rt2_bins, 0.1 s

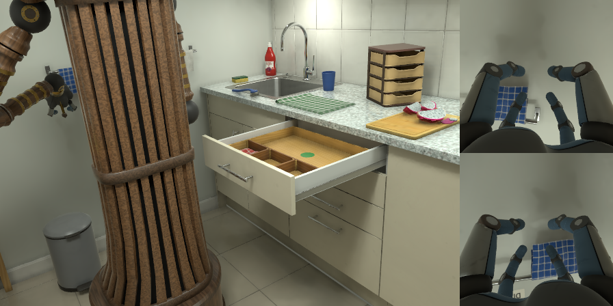R 629 -134 1007, 85 15 -51, 27 70 66, 72, tips 0 -46 179, 46 0 179, 0 45 179, -45 0 179. L 629 134 1007, 85 -14 -50, -27 70 -66, 71, tips 0 45 179, 45 0 179, 0 -46 179, -46 0 179. Base. Camera -1491 456 1413, 80 -49 -35, -54 -83 -8

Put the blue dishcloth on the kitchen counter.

0 131 129 127 128 120 127 162 128 128 128 128 128 128 128 128 128 128 128 128 131 126 127 128 117 128 162 128 128 128 128 128 128 128 128 128 128 128 128 128 128 128
